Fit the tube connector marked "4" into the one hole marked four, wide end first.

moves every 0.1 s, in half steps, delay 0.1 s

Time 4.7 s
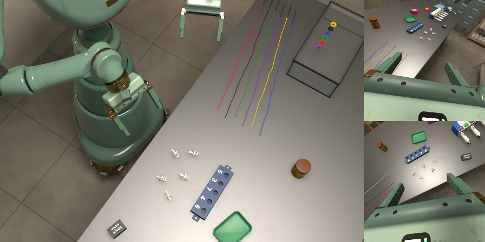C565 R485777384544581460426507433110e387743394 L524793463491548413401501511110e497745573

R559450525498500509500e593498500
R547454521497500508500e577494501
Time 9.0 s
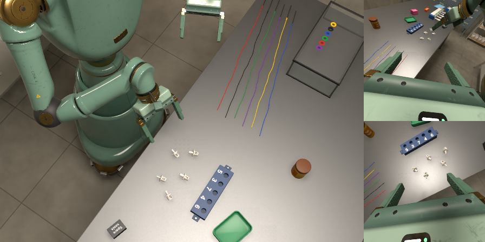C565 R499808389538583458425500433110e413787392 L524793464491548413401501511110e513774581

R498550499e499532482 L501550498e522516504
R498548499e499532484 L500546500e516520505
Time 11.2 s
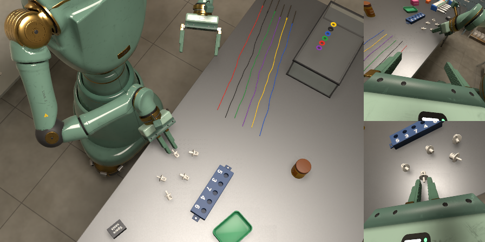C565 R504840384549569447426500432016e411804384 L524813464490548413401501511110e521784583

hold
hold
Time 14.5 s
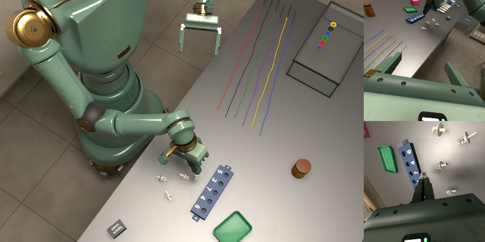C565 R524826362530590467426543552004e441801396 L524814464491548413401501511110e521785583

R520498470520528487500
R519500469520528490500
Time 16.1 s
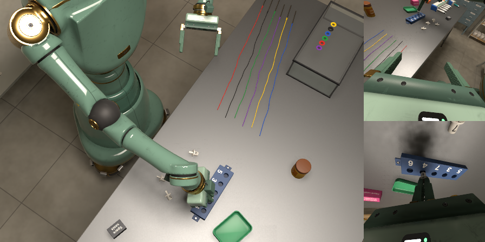C565 R535831341543590493512502599004e454783389 L524813463490548413401501511110e521784583

hold
R500500500500500500500
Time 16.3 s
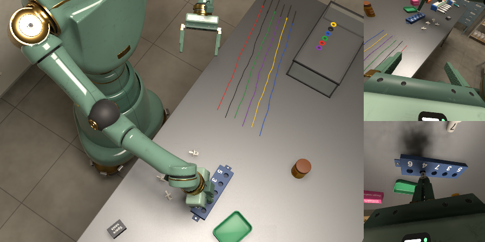C565 R535831341544590494514500599004e454783389 L524814463490548413401501511110e521784583

hold
hold
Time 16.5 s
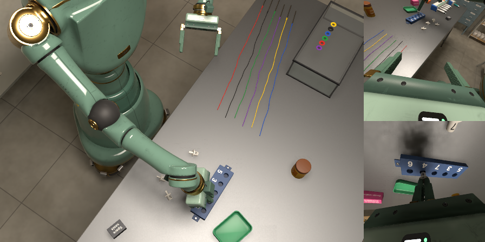C565 R535831341544590494514500599004e454783389 L524813464490548413401501511110e521784583

R500502500
R501504498
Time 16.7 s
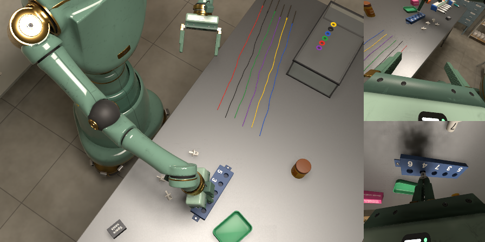C565 R535831341544590494514500599004e454783389 L524814463490548413401501511110e521784583

R504504498
R504506498
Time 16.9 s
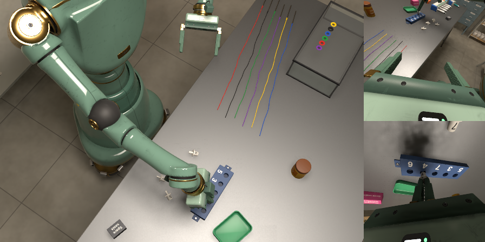C565 R535831340544590494514500599004e454782389 L524814463490548413401501511110e521784583

R500506500
R499504502
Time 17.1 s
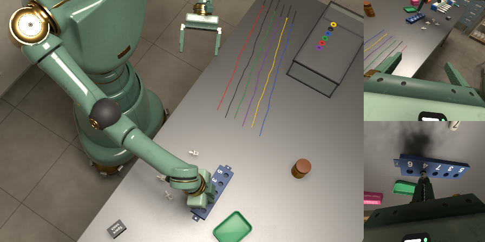C565 R535832340544590494514500599004e455781389 L524814463490548413401501511110e521784583

hold
R500500500
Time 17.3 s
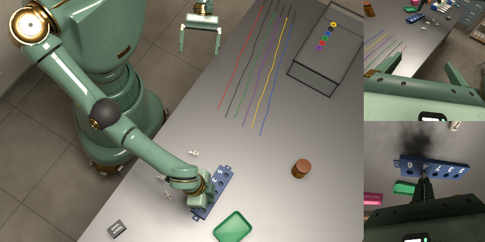C565 R535833340544590494514500599004e454782389 L524814463490548413401501511110e521784583

hold
hold
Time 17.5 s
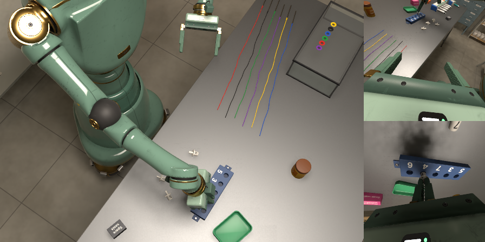C565 R535833340544590494514500599004e454781389 L524814463490548413401501511110e521784583

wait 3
R497500500
R497502500
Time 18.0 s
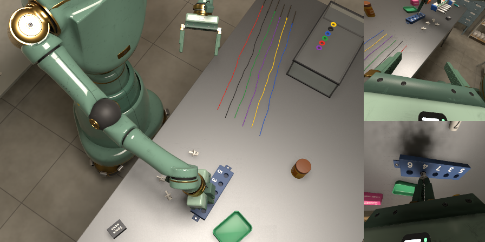C565 R535833340544590494514500599004e455781389 L524814463490548413401501511110e521784583

R500504500
R500508500
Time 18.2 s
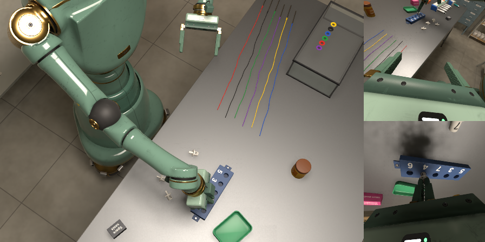C565 R535833340544590494514500599004e454782389 L524814463490548413401501511110e521784583

R500510500
R499512502
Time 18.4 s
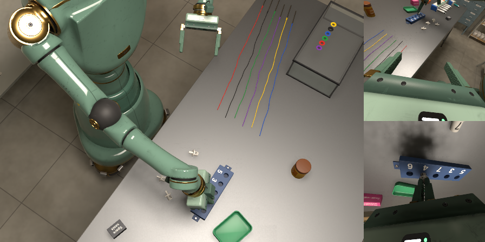C565 R535834340544590494514500599004e455781389 L524814463490548413401501511110e521784583

R499508502
R497506500
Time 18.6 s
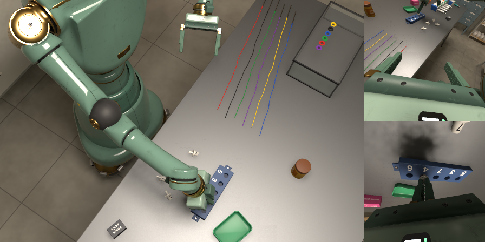C565 R535836340544590494514500599004e455781389 L524814463490548413401501511110e521784583

R498504499
hold
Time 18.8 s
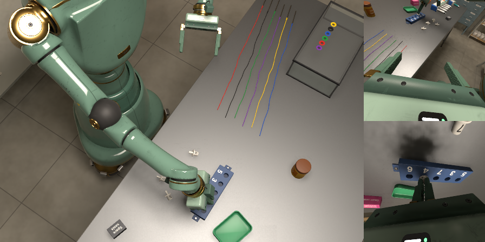C565 R535836340544590494514500599004e455781389 L524814464490548413401501511110e521784583

hold
R500504500500500500540
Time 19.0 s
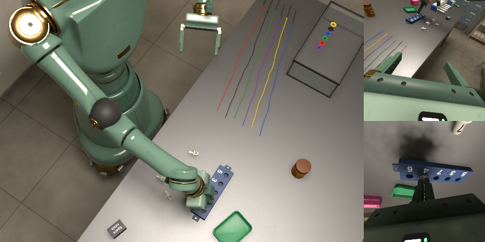C565 R535836340544589494514500599004e455781389 L524813464490548413401501511110e521784583

hold
hold
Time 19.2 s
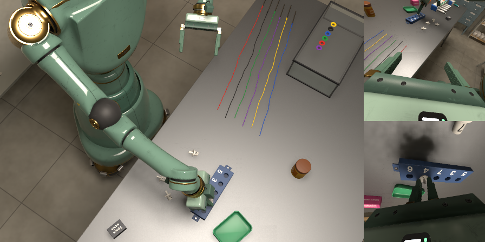C565 R535836340544589494514500599031e455781389 L524814464490548413401501511110e521784583

hold
R499494502
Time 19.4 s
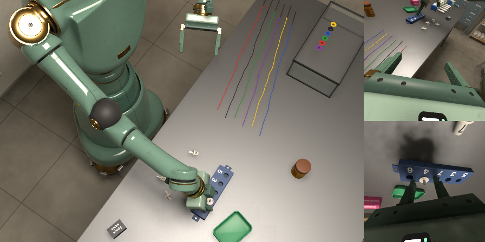C565 R535837340544589494514500599044e455781389 L524814463490548413401501511110e521785583

R496486502
R492476501
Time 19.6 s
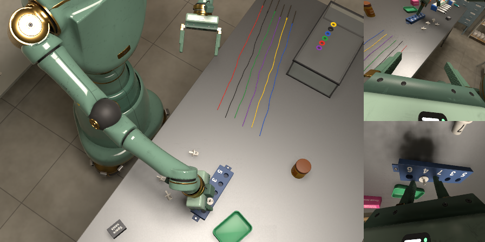C565 R535836340544589494514500599044e455782389 L524813463490548413401501511110e521785583

R484456501
R479436502
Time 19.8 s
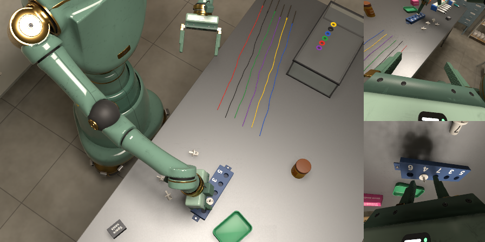C565 R534833340544589494514500599044e453783389 L524814463490548413401501511110e521784583

R475422503
R475418503
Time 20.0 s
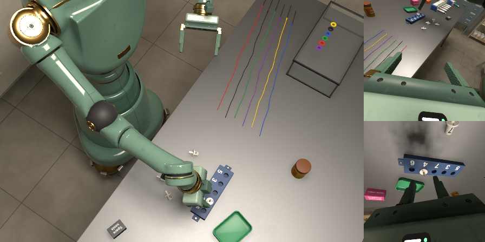C565 R532825341544589494514500599044e452786389 L524814463490548413401501511110e521784583

R478428503
R482442501
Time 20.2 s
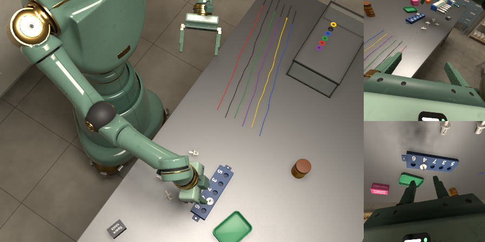C565 R529818341544589493514500599044e451787389 L524813464490548413401501511110e521784583

R489466502
hold
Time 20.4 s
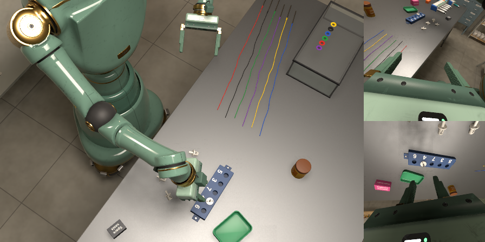C565 R527812341544589493514500599044e451787389 L524814464490548413401501511110e521784583

hold
hold
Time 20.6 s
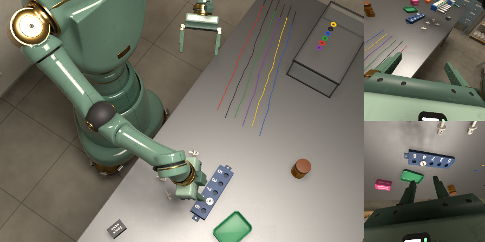C565 R527810341544589494514500599044e451787389 L524814463490548413401501511110e521784583

hold
hold
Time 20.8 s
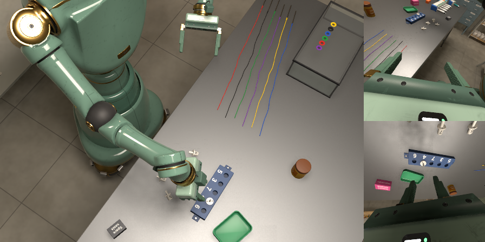C565 R527810341544589494514500599044e451786389 L524814463490548413401501511110e521784583

hold
hold
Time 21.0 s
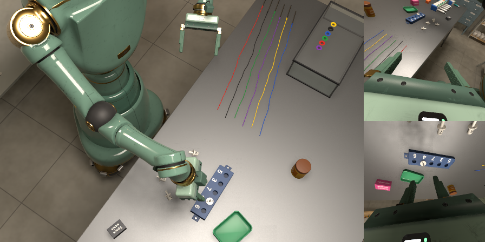C565 R527810341544589494514500599044e451786389 L524813463490548413401501511110e521784583

hold
hold
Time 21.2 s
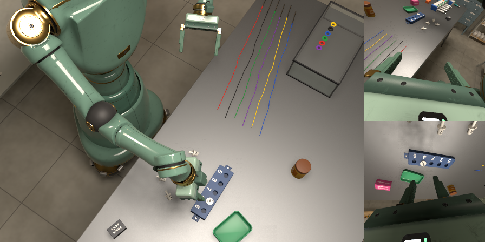C565 R527810341544589494514500599044e451786389 L524814463490548413401501511110e521784583

hold
hold
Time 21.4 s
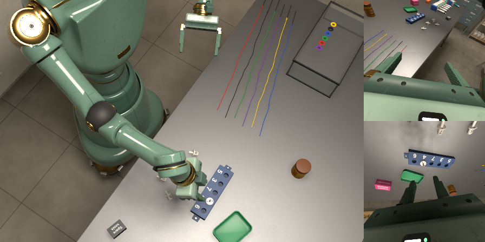C565 R527810341544589494514500599044e451786389 L524814463490548413401501511110e521784583

done
